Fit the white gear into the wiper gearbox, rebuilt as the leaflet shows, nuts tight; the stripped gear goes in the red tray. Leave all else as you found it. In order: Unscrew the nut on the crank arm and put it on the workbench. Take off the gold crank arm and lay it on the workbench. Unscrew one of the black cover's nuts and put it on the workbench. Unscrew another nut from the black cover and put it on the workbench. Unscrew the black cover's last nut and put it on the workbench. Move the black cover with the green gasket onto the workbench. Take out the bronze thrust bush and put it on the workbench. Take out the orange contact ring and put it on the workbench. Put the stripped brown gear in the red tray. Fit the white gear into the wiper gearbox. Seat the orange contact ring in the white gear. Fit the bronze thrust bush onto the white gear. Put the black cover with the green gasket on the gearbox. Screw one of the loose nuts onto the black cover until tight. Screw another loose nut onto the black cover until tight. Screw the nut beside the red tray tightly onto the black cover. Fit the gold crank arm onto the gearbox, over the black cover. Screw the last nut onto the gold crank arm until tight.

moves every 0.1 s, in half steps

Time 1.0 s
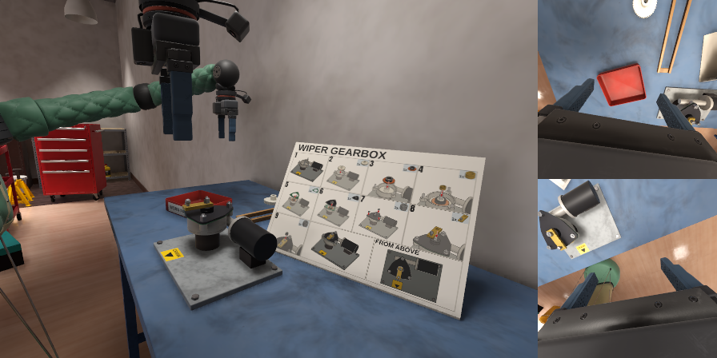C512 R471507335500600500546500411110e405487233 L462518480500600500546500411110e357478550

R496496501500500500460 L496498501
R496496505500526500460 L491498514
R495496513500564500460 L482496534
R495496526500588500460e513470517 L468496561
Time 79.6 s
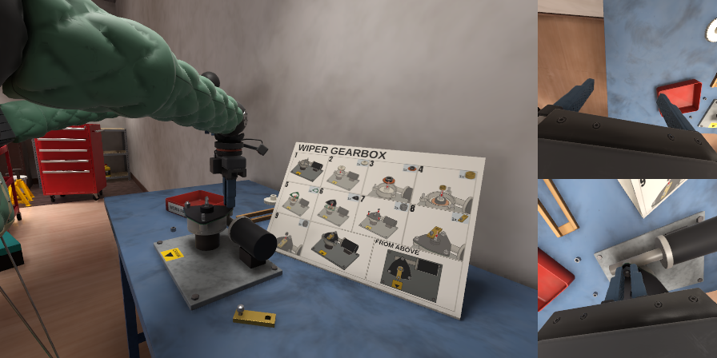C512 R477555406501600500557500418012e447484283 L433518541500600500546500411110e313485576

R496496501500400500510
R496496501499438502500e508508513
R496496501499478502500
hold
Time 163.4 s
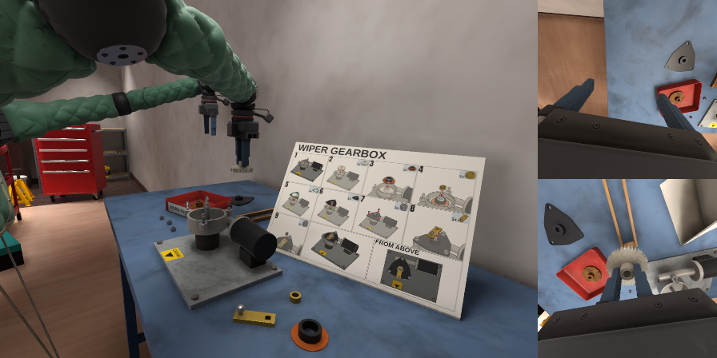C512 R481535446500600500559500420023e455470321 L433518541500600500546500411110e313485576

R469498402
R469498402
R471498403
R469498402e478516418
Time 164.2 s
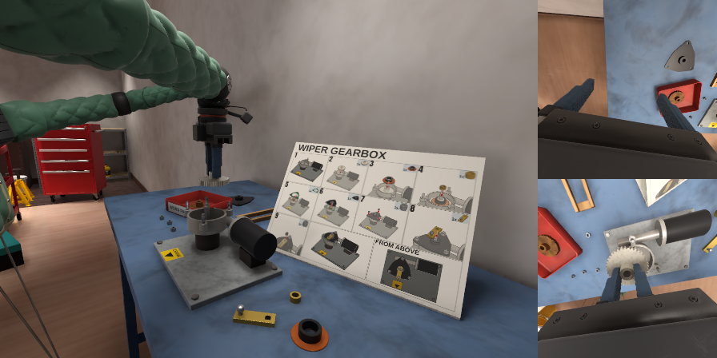C512 R467536403500600500559500420023e444476280 L433518541500600500546500411110e313485576

R481524445
R488524468
R495518485
hold
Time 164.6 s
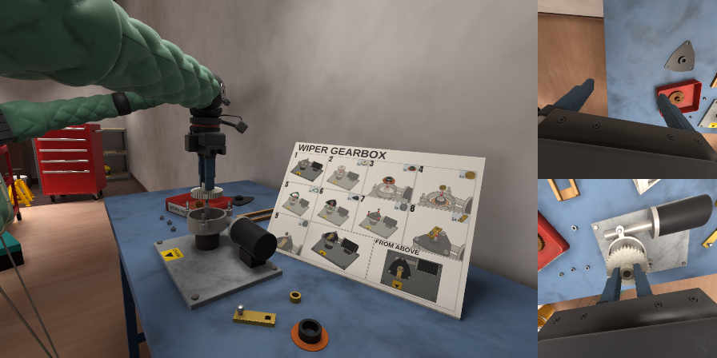C512 R465541397500600500559500420023e440481273 L433518541500600500546500411110e313485576

hold
hold
hold
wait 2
R497498503
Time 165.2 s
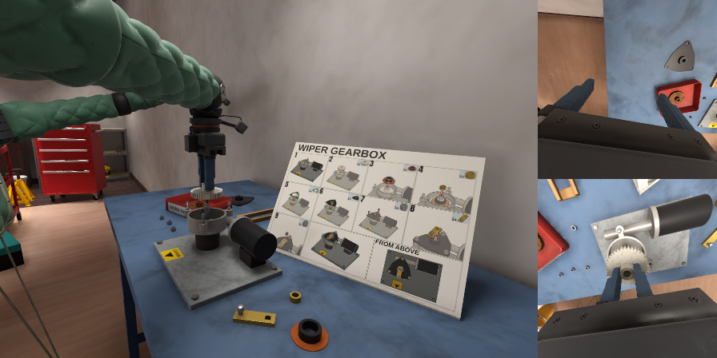C512 R465541397500600500559500420023e440481272 L433518541500600500546500411110e313485576

hold
hold
hold
R496498499
R496500499
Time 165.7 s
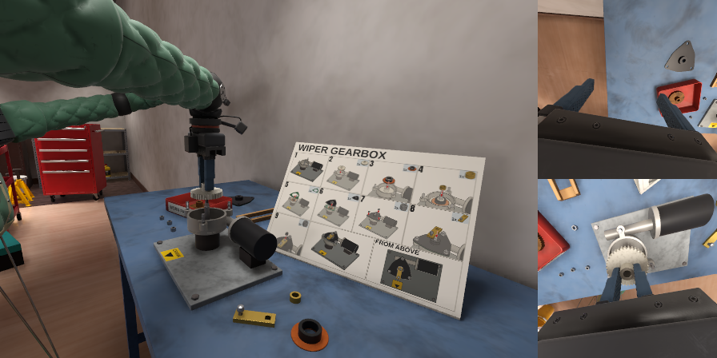C512 R465541397500600500559500420023e441481273 L433518541500600500546500411110e313485576

R496504501
R497506501
R498508499
R498508499
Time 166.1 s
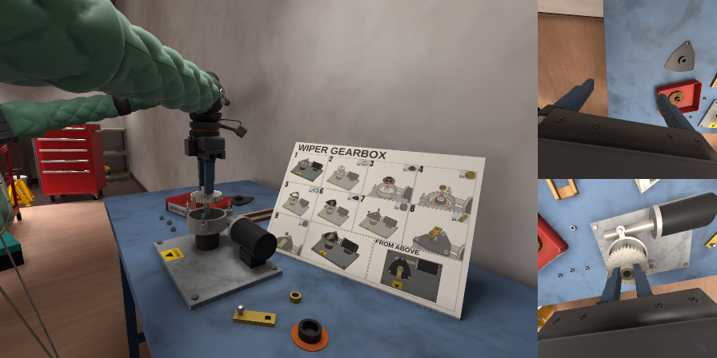C512 R465543397500600500559500420023e441481273 L433518541500600500546500411110e313485576

R496508499
R496508499
R498508499
R498508499
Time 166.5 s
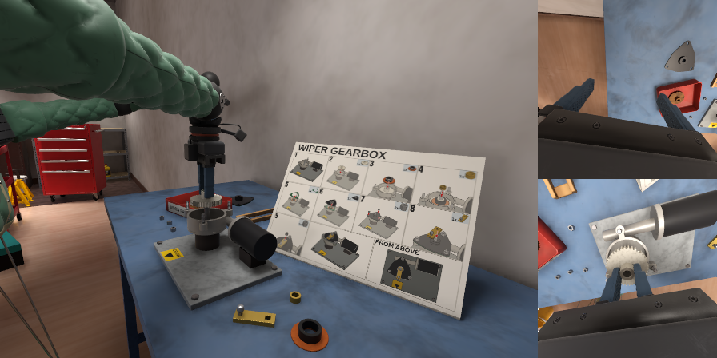C512 R465546397500600500559500420023e441483273 L433518541500600500546500411110e313485576

R497508501
R497506501
R500502500e507498511
R500500500e506494513
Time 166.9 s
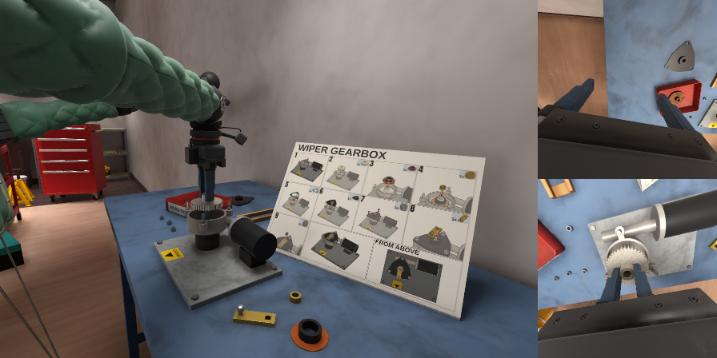C512 R465548397500600500559500420023e441483273 L433518541500600500546500411110e313485576

R497498501
R496498501
hold
R496500499
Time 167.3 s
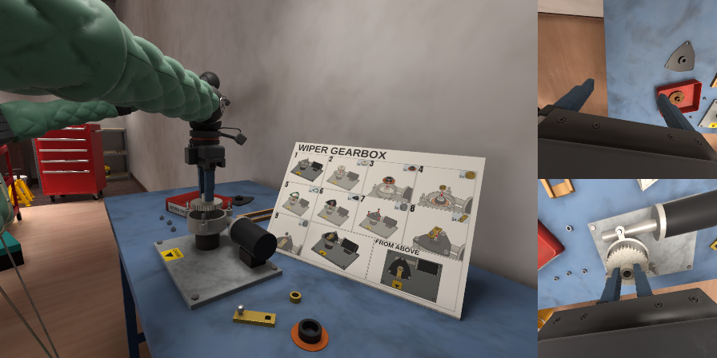C512 R465548397500600500559500420023e441482273 L433518541500600500546500411110e313485576

hold
hold
R500498500
R500498500
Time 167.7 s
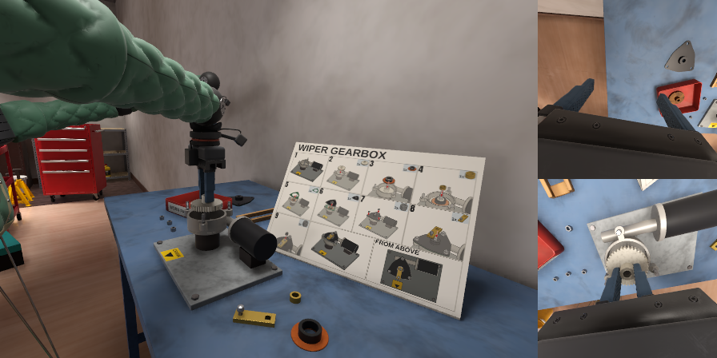C512 R465548397500600500559500420023e441483273 L433518541500600500546500411110e313485576

R498502499
R496504501
R496506501
R498508499
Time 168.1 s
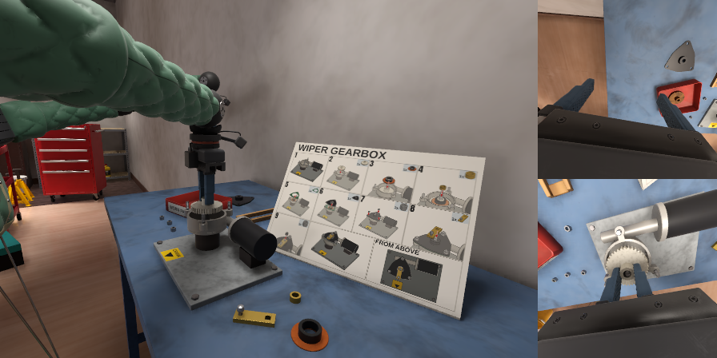C512 R465550397500600500559500420023e441483273 L433518541500600500546500411110e313485576

R498508499
R498508499
R496508501
R496508501
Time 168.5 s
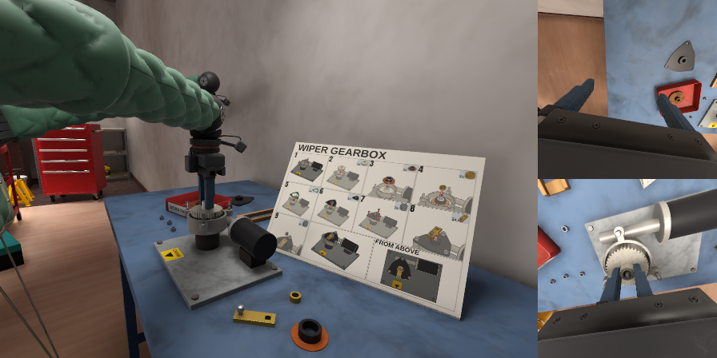C512 R465552397500600500559500420023e442484273 L433518541500600500546500411110e313485576

R498508499
R498508499
R498508499
R497508501
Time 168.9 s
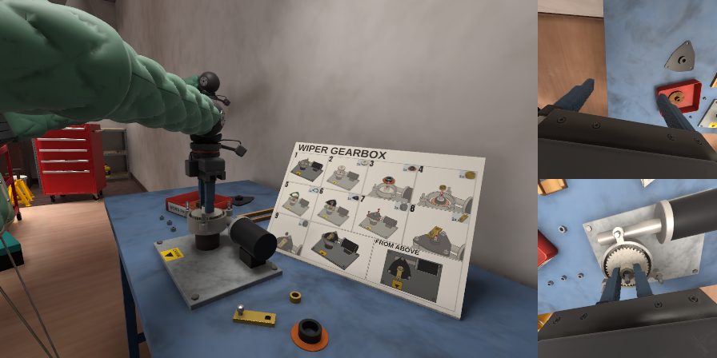C512 R465555397500600500559500420023e442485273 L433518541500600500546500411110e313485576

R497508501
R498508499
R496508499
R496508501
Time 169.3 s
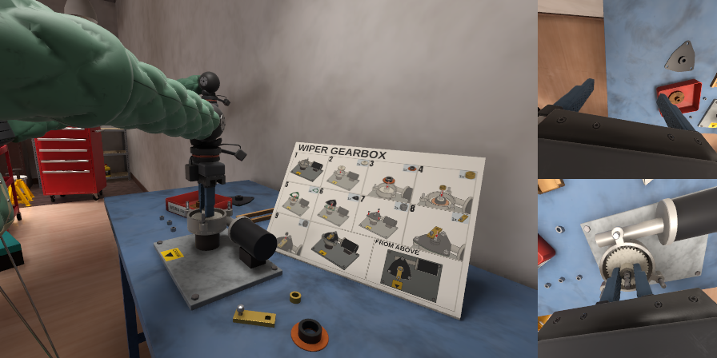C512 R465558397500600500559500420023e442486273 L433518541500600500546500411110e313485576

R497508501
R498508499
R498508499
R498506499
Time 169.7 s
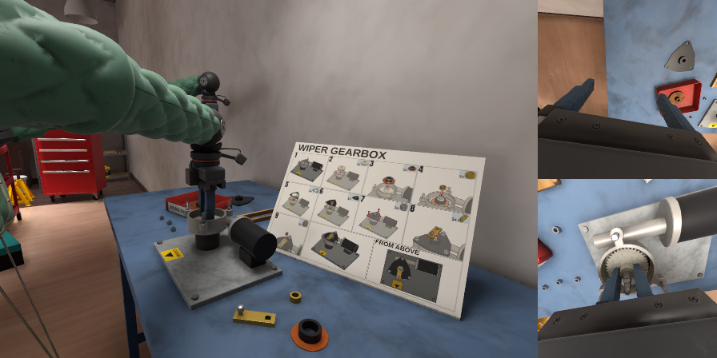C512 R465560397500600500559500420023e443487273 L433518541500600500546500411110e313485576

R497500501
R497498501500500500516
hold
hold
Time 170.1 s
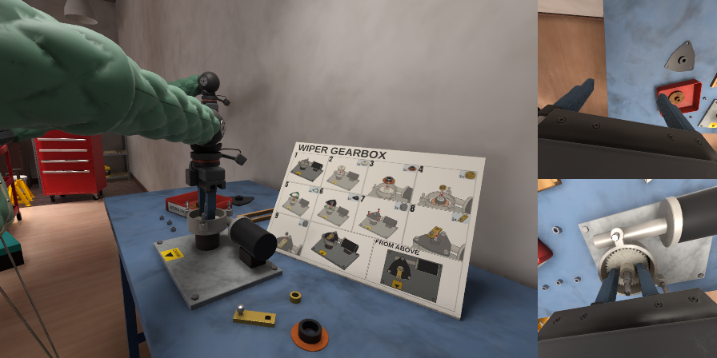C512 R465560397500600500559500420039e443488273 L433518541500600500546500411110e313485576

hold
hold
hold
R496480499e504490512
R498462499e501480509
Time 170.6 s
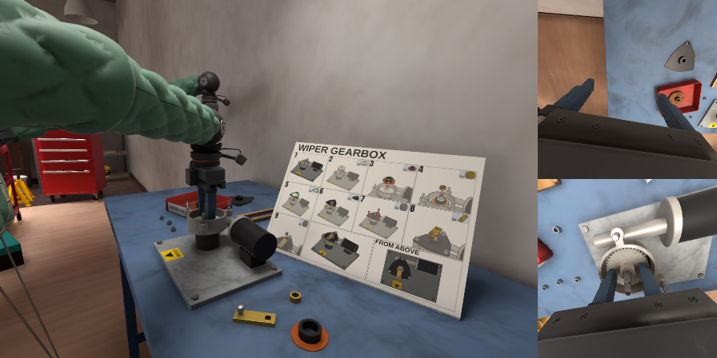C512 R465560397500600500559500420039e443487273 L433518541500600500546500411110e313485576

R498450499e501482509
R496448499
R498446499
R500444500500500500510
